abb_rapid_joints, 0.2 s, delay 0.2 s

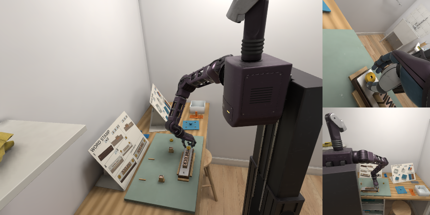R joints 50 54 -109 87 -95 71 29, 242 -315 76, 0 0 -100, -99 -14 0, 29, tips 12 19 104, 20 60 105, 5 60 105, -8 34 55, -18 33 50. Torso joints 888. Base. Camera 324 617 835, 6 -89 -45, -99 -1 -11
MoveAbsJ [50.4,54.3,-109.3,87.4,-95.0,71.2,28.6], vmax, fine, tool0;
g_MoveTo 28.5;
Set_thumb [12.2,18.8,104.3];
Set_index [20.4,59.7,105.1];
Set_middle [5.5,60.2,105.4];
Set_ring [-8.3,33.8,55.3];
Set_little [-17.9,32.8,49.8];
Set_torso [887.6];
Set_base [0.0,0.0,0.0];

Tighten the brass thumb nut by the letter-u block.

MoveAbsJ [55.0,48.0,-124.0,97.1,-121.8,75.4,17.7], vmax, fine, tool0;
Set_thumb [12.3,18.9,104.2];
Set_middle [5.5,60.6,105.4];
Set_ring [-8.3,33.8,55.5];
Set_little [-17.4,32.9,49.1];
Set_base [-0.1,0.0,0.0];
